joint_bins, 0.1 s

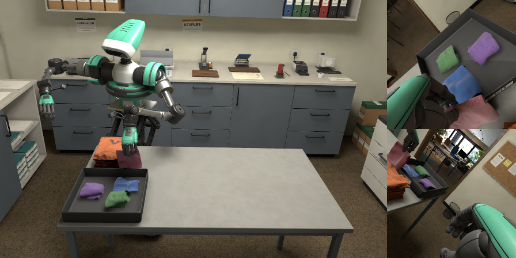R joints 97 89 -95 121 103 -34 -18, 471 -245 218, 24 20 -95, 71 64 31, 26, tips 15 27 124, 21 67 125, 4 68 125, -13 68 122, -27 70 110. L joints 50 43 -32 95 40 -94 43, 560 281 151, -17 -7 -98, -93 -30 19, 0, tips 16 -44 122, 21 -58 126, 4 -57 125, -13 -52 122, -27 -54 109. Torso joints 286. Base. Camera 1856 1042 1012, -86 -27 -44, -32 95 3

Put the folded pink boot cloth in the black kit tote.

128 128 128 128 128 128 128 69 128 128 128 128 128 128 128 128 128 128 128 128 128 128 128 133 124 126 116 127 130 123 0 128 128 128 128 128 128 128 128 128 128 128 128 128 128 128 128 128 128 128
